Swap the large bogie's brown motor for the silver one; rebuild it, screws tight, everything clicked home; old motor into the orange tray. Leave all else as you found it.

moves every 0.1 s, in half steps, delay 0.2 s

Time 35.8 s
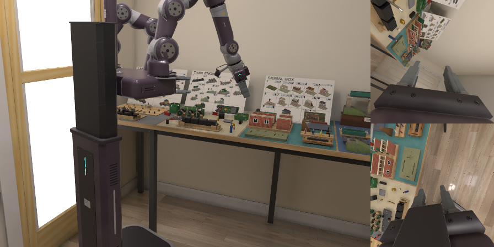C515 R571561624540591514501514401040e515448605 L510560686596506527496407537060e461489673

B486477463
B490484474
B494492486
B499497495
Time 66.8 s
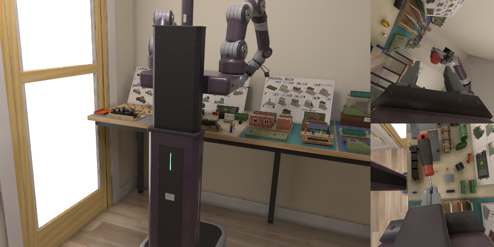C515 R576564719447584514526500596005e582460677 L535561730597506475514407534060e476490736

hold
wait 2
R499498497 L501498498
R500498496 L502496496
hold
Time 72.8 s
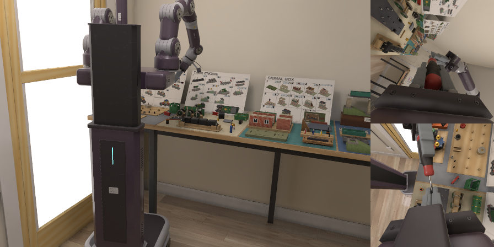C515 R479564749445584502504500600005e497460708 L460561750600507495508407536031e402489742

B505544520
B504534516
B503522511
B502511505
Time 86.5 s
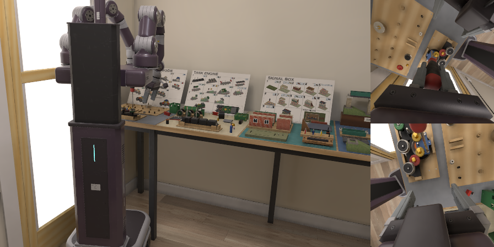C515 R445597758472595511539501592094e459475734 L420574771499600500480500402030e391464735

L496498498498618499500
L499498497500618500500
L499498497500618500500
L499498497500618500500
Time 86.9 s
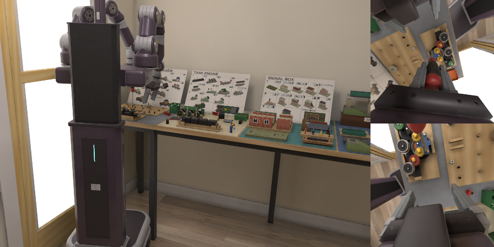C515 R445597758472595511539501592094e459475734 L419574771500600500413500451030e391464735

L496498498498618499500
L496498498498618499500
L498500499500618500500
L499500497500618500500
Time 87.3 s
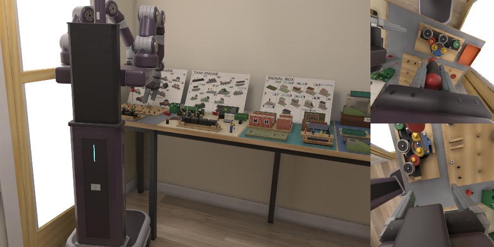C515 R445597758472595511539501592094e459475734 L420574771500600500406500535030e391464735

L499498497500618500500
L498498499498618499500
L498498499499618497500
L498498499501618498500
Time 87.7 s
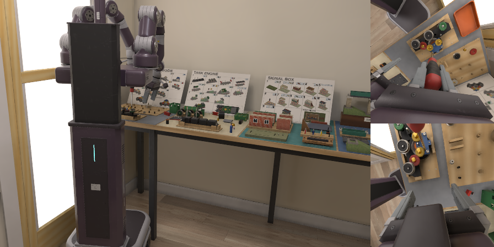C515 R445597758472595511539501592094e459475734 L419575771500600500466500594030e392464735

L499498497501618498500
L499498497500618500500
L498498499500610500500
L498498499500570500500
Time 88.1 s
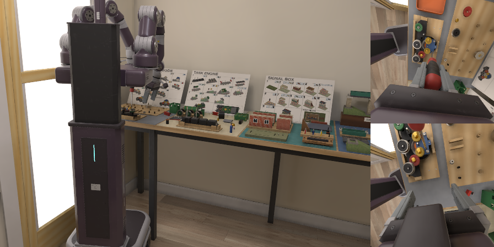C515 R445598758472595511539501592094e459475734 L419575771500600500550500587030e391464735

L499498497500526500500
hold
hold
L502498496
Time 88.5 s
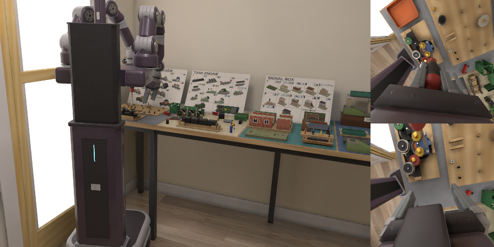C515 R445598758472595511539501592094e459475734 L420575771500600500587500550030e391464735

L504498496
L503504495500502500500
L499510497500494500500
L499508502501452498500
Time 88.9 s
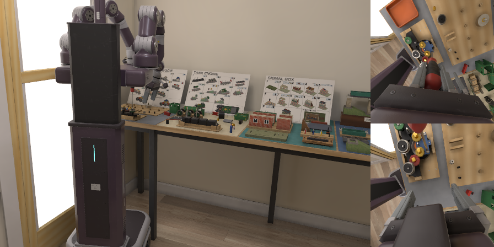C515 R445598758472595511539501592094e459475734 L420575771500600500587500550030e392464735

L496506503500406500500
L496506504500384500500
L496504504501380503500
L496504503501378503500
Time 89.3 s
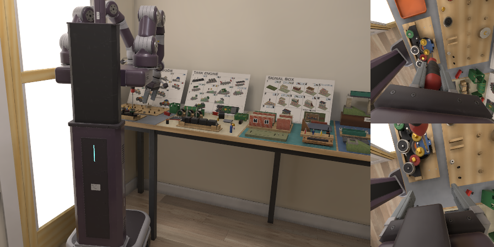C515 R445597758472595511539501592094e459475734 L421576771501600500565499576030e392465736

L495504502501378503500
L493504501502378501500
L491504500501380503500
L492504498501380503500
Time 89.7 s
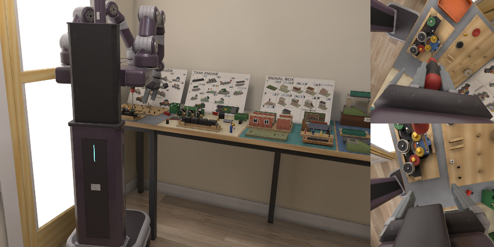C515 R445598758472595511539501592094e459475734 L420576772501600500483500599030e392466736

L493504496501378503500
L493504496501378503500
L493504496501378503500
L494504495499378502500
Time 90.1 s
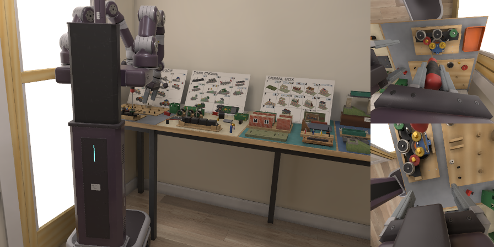C515 R445598758472595511539501592094e459475734 L420576772501600500413501550030e391465736

L494504495499380502500
L495504493499380502500
L497504492499378502500
L497504492499378502500
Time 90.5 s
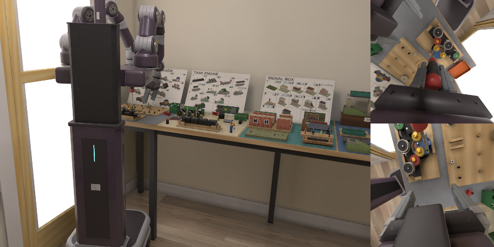C515 R445598758472595511539501592094e459475734 L419576772500600500406501465030e391465736

L499504493499380502500
L499504493500378500500
L501504494500378500500
L500504496500378500500
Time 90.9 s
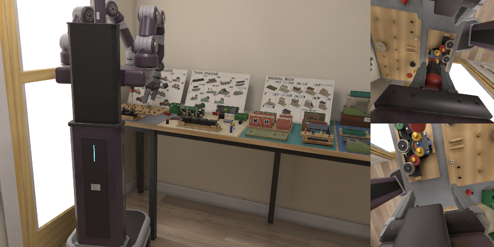C515 R445597758472595511539501592094e459475734 L419575771500600500468500405030e391465736

L502502496500390500500
L499494497500438500500
L499486497500496500500
L496486498501556498500
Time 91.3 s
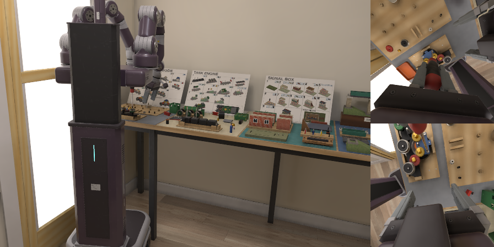C515 R445598758472595511539501592094e459475734 L419575771500600500551500414030e392465736

L496492498499596497500
L496498500498614499500
L496498503500618500500
L497498501500618500500
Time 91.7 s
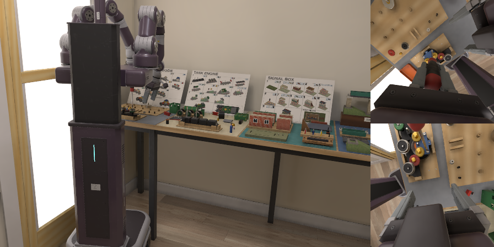C515 R445597758472595511539501592094e459475734 L419574771500600500523500403030e391464735

L497498501498618499500
L497498501498618499500
L499498502499616497500
L499498502501616498500
